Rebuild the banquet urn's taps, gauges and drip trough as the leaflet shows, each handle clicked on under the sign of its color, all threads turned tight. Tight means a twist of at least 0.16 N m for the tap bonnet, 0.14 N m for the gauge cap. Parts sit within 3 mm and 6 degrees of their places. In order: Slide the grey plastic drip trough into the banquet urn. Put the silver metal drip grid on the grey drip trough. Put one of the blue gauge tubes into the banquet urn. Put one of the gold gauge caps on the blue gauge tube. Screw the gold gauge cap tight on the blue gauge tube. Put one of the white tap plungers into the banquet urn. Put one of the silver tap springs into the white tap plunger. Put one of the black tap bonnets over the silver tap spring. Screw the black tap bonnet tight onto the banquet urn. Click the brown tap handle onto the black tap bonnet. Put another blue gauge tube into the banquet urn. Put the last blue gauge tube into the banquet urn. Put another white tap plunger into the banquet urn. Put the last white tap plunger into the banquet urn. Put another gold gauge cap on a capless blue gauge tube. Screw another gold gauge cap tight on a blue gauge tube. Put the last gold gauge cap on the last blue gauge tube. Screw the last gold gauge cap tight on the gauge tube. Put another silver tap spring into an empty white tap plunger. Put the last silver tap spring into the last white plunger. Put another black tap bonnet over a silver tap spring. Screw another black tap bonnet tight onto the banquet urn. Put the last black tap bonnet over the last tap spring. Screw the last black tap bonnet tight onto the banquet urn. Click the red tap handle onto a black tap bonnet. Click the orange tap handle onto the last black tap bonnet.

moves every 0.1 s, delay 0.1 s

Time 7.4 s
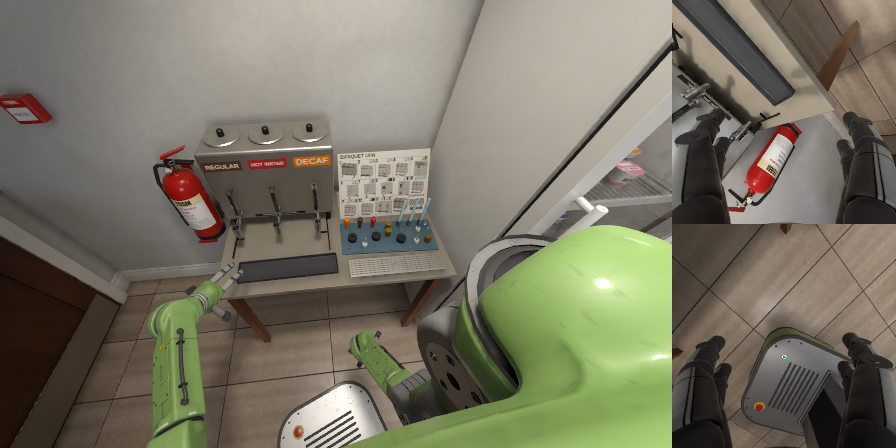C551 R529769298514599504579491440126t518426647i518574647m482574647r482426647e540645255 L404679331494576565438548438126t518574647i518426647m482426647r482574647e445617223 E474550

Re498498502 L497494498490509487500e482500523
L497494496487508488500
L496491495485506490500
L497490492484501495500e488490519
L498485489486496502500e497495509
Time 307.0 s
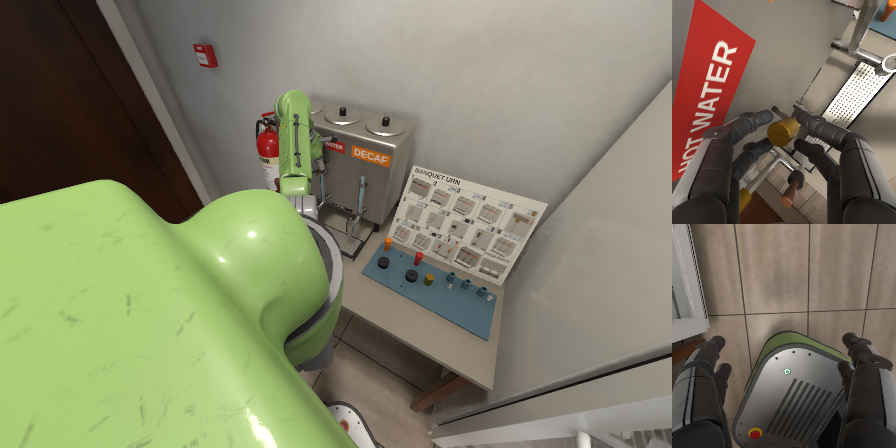C546 R570764203506599486449491415126t518426647i518574647m482574647r482426647e531638189 L483612429522589539510538408024t518520646i518480647m482480646r482520646e476584333 E558546

L500499499487448477500e500501501
L500498499487449478500t500498500i500503500m500502500r500498500
L500499498488455480500t500496500i500505500m500504500r500496500
L500498498490462483500t500496500i500505500m500504500r500496500
L499499498493471487500t500496500i500505500m500504500r500496500
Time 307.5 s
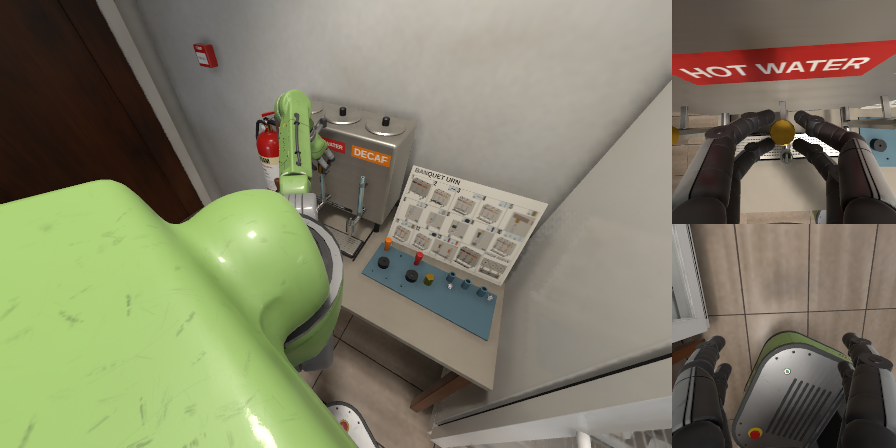C546 R570764203506599486449491415126t518426647i518574647m482574647r482426647e531638189 L483612429523589539586500449018t518518646i518483647m482483646r482518646e476582333 E558546

L499498499496484493500t500496500i500505500m500504500r500496500
L499499499503511505500t500496500i500505500m500504500r500496500
L500499499510536516500t500496500i500500499m500504500r500496500
L500499498513549522500t500501500m500505500r500496500
L500499498514552523500m500499500r500495500
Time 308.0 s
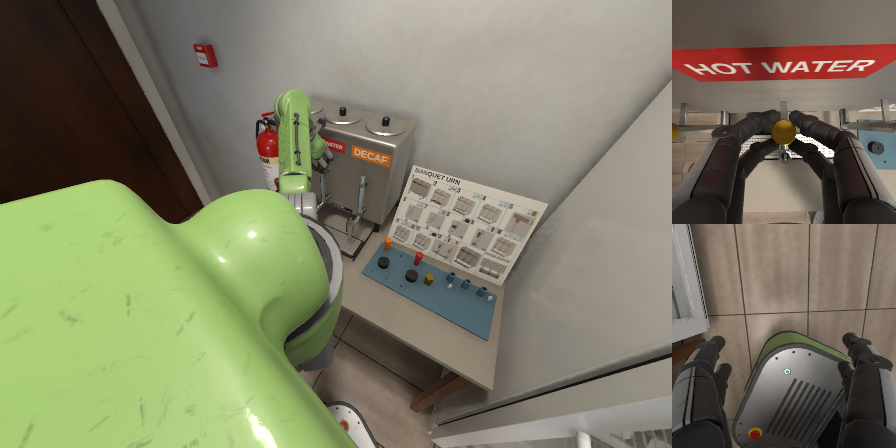C546 R570764203506599486449491415126t518426647i518574647m482574647r482426647e531638189 L483612430522589539578507438010t518512646i518486647m482488646r482513647e476582332 E558546

L500499498514552522500t500496498i500510497m500505497r500493497
L500499499514552522500t500489496i500518494m500512494r500485493
L500500499514551523500t500485494i500524490m500519491r500479489
L500499499514552523500t500491496i500521491m500515493r500480491
L500499499514552522500i500519491
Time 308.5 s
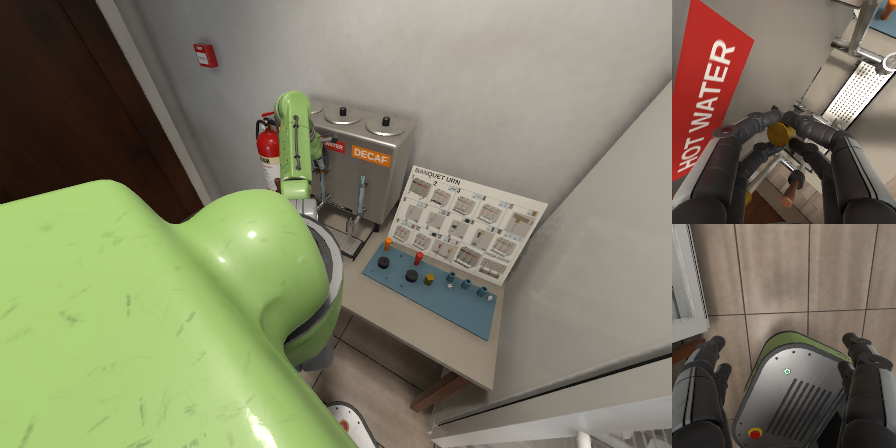C546 R570764203506599486449491415126t518426647i518574647m482574647r482426647e531638189 L483612429522589539489542410000t519505643i518490646m482493644r482513647e476587334 E558546

L500498498514552522500i500516493
L500498497514552522500t499495498i500517492m500512494r500485493
L500498497514552523500t499495498
L501498497515552523500i500518492m500512494
L501498497515552523500r500489494
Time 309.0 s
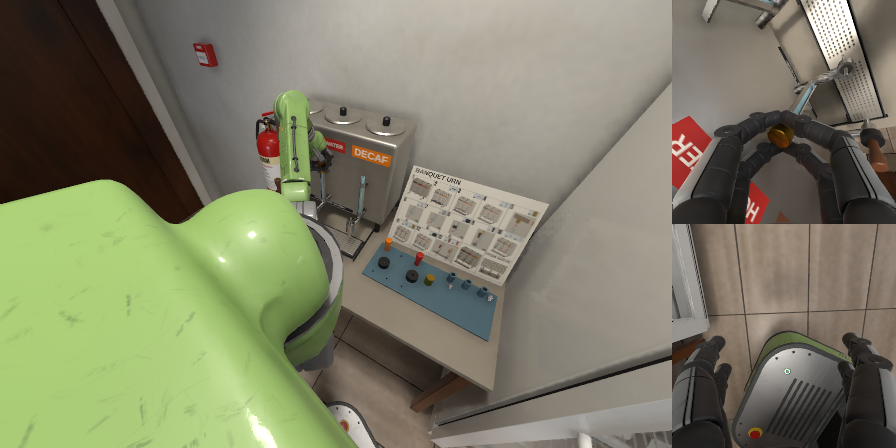C546 R571764203506599486449491415126t518426647i518574647m482574647r482426647e531638188 L483612429524589538411536471000t520502641i518491645m482496645r482504644e476591336 E558546

L501499496516552523500m500512492r500487493
L500500496517552523500m500513491
L499500496517552523500
L498500497517552523500
L498500498517552522500
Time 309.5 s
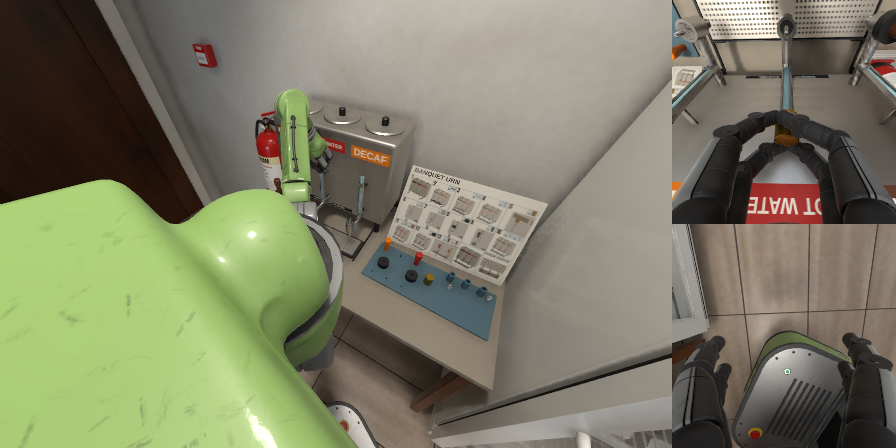C546 R570764203506599486449491415126t518426647i518574647m482574647r482426647e530638189 L483612429524590537422495562000t521499640i518489646m482499644r482509646e475593339 E558546

L497499498517552522500
L497499499516552522500
L497498500516551522500t498503503m500506496
L498498501514546519500t499508504i500516493m500500499r500488494
L499499502512540516500t499517507i500503497m500488503r500500499
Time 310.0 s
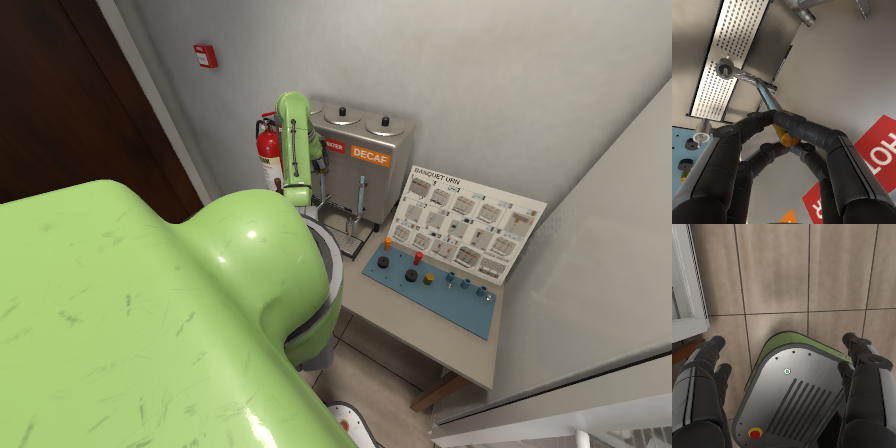C546 R570764203506599486449491415126t518426647i518574647m482574647r482426647e531638189 L483612429523590538508459591000t520496639i518488647m482501642r482508646e475598342 E558546

L499499501509529512500t499523507i500493499m500480505r500511501
L500499500505517508500t499525508i500492500m500479505r500511501
L501499499500490499500t499518505m500483504r500510501
L502498498495464490500t499507501m500494500
L501498497494451485500t499500500i500498500m500499500r500501500
